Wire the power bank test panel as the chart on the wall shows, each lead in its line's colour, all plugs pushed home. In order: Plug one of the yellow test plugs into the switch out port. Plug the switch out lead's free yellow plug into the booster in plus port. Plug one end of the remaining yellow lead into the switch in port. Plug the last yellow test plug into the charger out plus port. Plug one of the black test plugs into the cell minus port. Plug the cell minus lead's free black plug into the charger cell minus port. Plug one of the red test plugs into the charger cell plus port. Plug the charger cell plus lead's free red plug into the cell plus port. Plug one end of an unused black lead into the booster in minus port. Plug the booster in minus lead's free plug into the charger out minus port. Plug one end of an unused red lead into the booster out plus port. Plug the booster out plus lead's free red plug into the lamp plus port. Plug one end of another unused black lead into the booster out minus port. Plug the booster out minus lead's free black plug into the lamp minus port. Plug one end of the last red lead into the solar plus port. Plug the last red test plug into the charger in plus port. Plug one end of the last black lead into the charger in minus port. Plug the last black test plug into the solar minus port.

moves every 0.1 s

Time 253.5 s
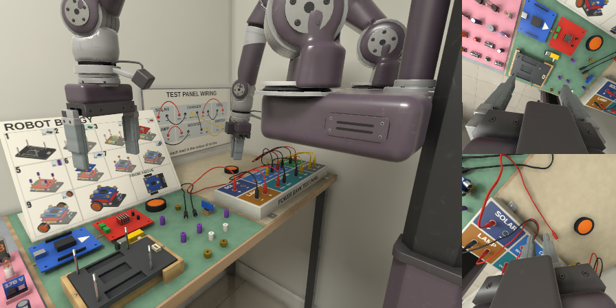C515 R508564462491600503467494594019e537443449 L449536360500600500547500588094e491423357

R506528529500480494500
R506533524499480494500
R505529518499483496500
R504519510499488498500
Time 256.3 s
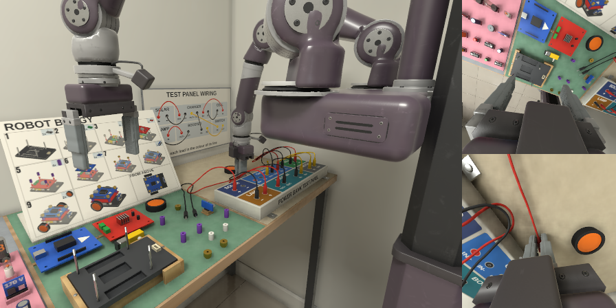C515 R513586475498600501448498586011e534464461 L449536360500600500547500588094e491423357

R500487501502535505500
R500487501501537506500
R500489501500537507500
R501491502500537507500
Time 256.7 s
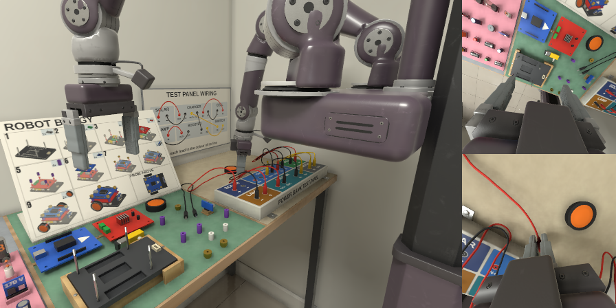C515 R513581475491599506500494600011e536459460 L449536360500600500547500588094e491423357

R503495501499536507500
R506501498499534507500e501499499
R506504496498530507500e500502499
R505503496498524506500e500502501 Le499499500
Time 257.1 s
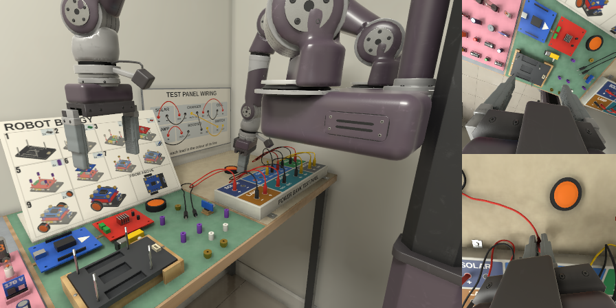C515 R514581475485598510548498588011e537458460 L449536360500600500547500588094e491422357

R504500496498517505500
R506497495
R507494495500502501500
R507492496
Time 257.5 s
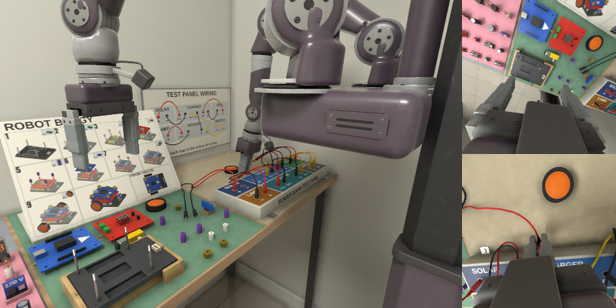C515 R515581474482598512561502579011e537457459 L449536360500600500547500588094e491422357

R509491494
R511491493
R512492492
R512494491499500498509
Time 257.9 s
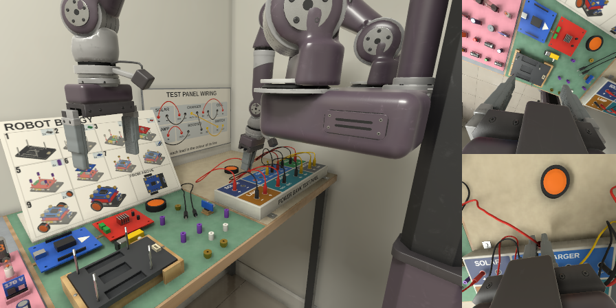C515 R518577472482598512561502579012e539453459 L449536360500600500547500588094e491422357

R508494494499500499500
R506495495
R504492498
R502484499
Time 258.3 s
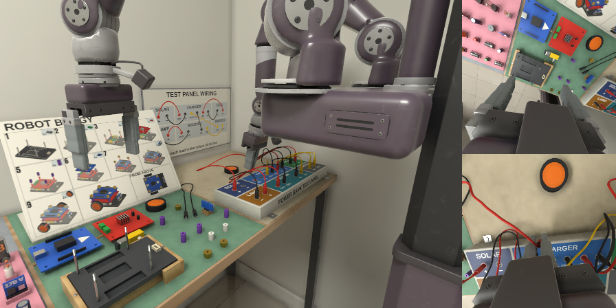C515 R521575470482598511561502579012e539450458 L449536360500600500547500588094e491422357

R505480496500498500500
R512484486500496499500
R516493481501494499500
R511503486501493499500
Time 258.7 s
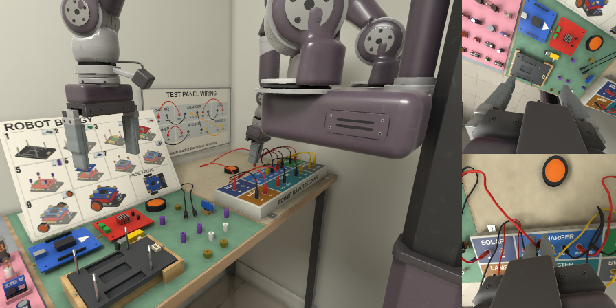C515 R525569465483598511557501582012e541444454 L449536360500600500547500588094e491422357

R505507495501494500500
R502505499
hold
hold
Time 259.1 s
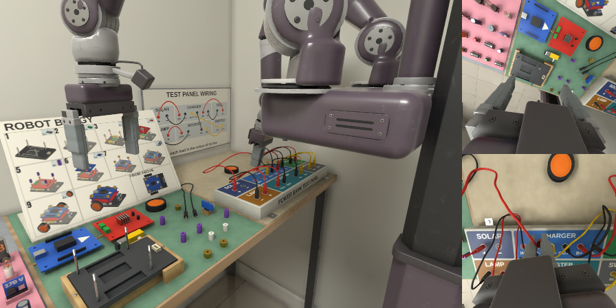C515 R526571464482598511553500585012e541446454 L449536360500600500547500588094e491422357

hold
R502501499501496503490
R502502499502491505500
R502502499503489507500
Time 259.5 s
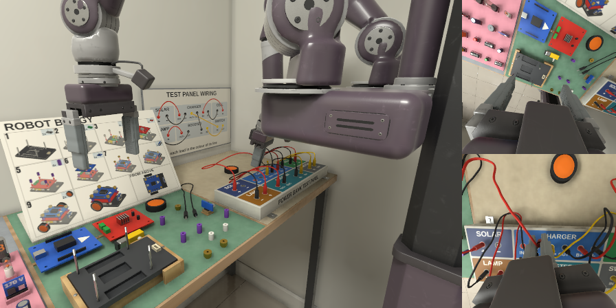C515 R526571463478597511547500588011e541447455 L449536360500600500547500588094e491422357

R502502498503491506500
R500501492502494504500
R498500486
R496499483
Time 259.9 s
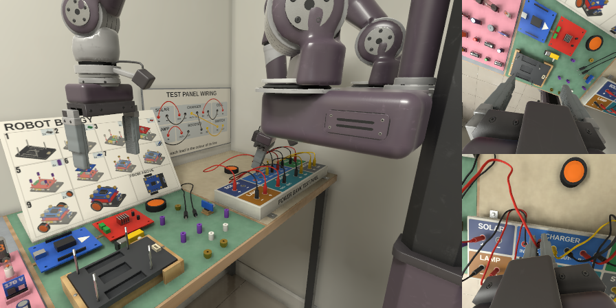C515 R525572460471595512539500592011e541449454 L449536360500600500547500588094e491422357

R497499482
R497499482
R497500484
R498500489
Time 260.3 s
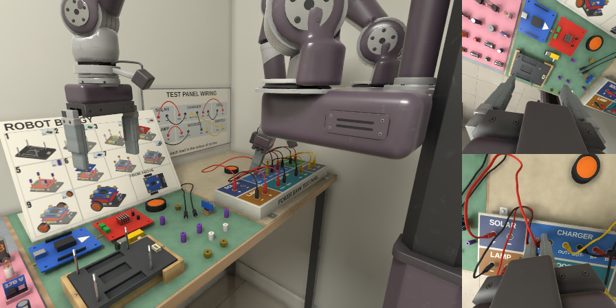C515 R523572453472595512539500592011e537449447 L449536360500600500547500588094e491422357

R500499494
R501499497
R501500499
R501501500
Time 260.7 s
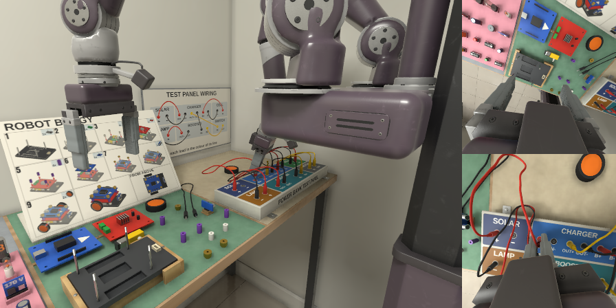C515 R523572451472595512539500592011e537449446 L449536360500600500547500588094e491422357

R501502500
R501503500
R501504500
R502503500
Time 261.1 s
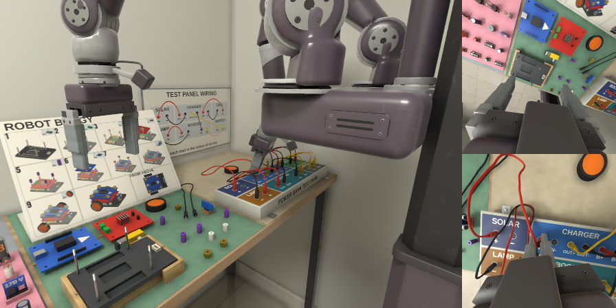C515 R523574451471595511539500592011e536450446 L449536360500600500547500588094e491422357

hold
hold
hold
R502505500
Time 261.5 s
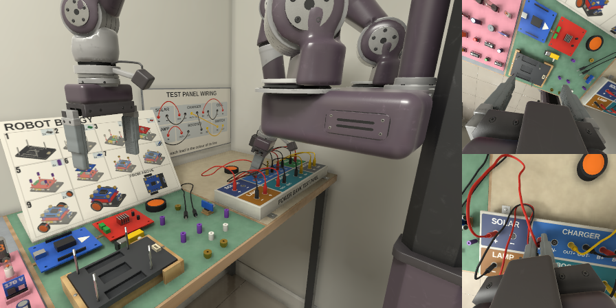C515 R523574451471595512539500592011e536450446 L449536360500600500547500588094e491422357

R502509500
R502512500
R502514500
R502512500
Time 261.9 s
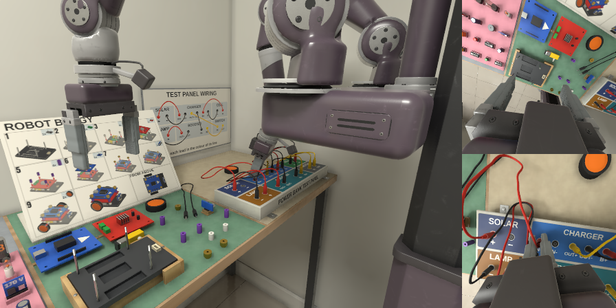C515 R523576451471595512539500592011e535453446 L449536360500600500547500588094e490422357

hold
R502506500
R502503500
hold
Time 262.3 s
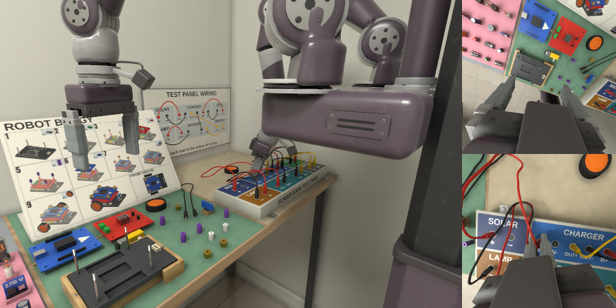C515 R523577451471595512539500592011e535454446 L449536360500600500547500588094e491422357

hold
R502502500
hold
hold
R501500500
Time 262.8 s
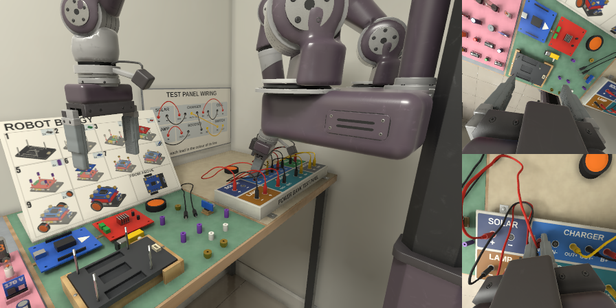C515 R523577451471595512539500592011e535453446 L449536360500600500547500588094e491422357

R501498500
hold
hold
hold
hold
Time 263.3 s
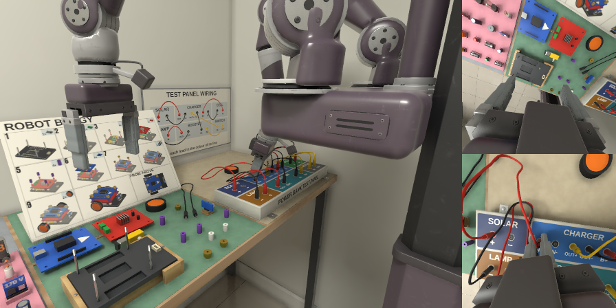C515 R523577451472595512539500592011e535453446 L449536360500600500547500588094e491422357

hold
R501498500500500500510
R501498500500500500508
hold
hold
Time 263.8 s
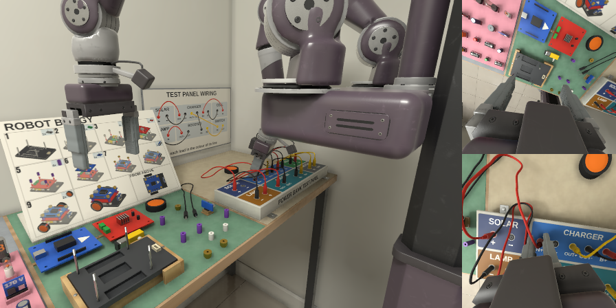C515 R523576451472595512539500592019e535453446 L449536360500600500547500588094e491422357

R502494499
R501484500
R499471500
R494460501
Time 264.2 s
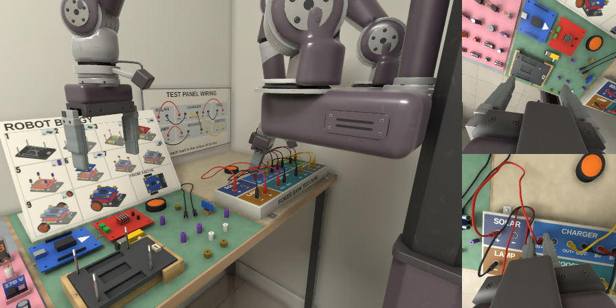C515 R523570451472595512539500592019e538446445 L449536360500600500547500588094e491422357

R484462495498503500500
R471475485494509499500
R461489477492514497500
R457497474491517496500
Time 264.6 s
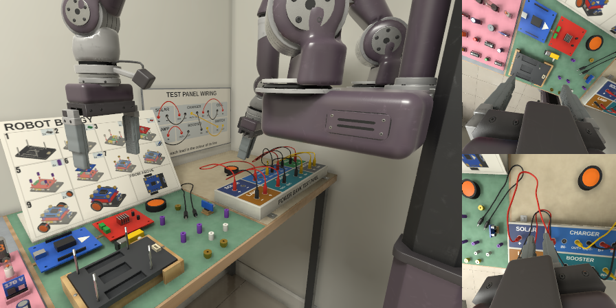C515 R512559446474596508549505587019e539436437 L449536360500600500547500588094e491422357

R457500472491518496500
R458500472492518496500
R458501472493519495500e484514481
R458501472495519494500
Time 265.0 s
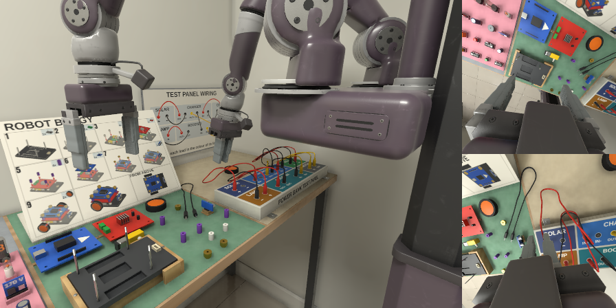C515 R493559434483599503571510570019e531440429 L449536360500600500547500588094e491423357

R461507473495519494500
R465517477496519495500
R474532483497519495500
R484542489498519494500
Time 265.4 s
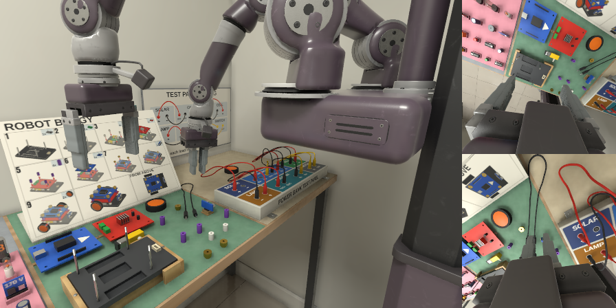C515 R478566424493600501588506546019e523454423 L449536360500600500547500588094e492423357

R491544493498517495500
R495538496499514497500
R498526498500510498500
hold
